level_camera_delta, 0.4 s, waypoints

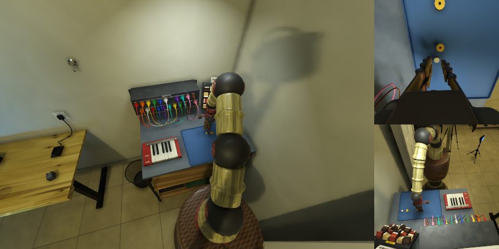R 166 893 700, -1 100 -1, 26 0 -97, 27. Base. Camera 961, 0 77 64, 100 0 0

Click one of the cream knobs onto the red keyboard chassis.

R499533500500500499500 B500500500
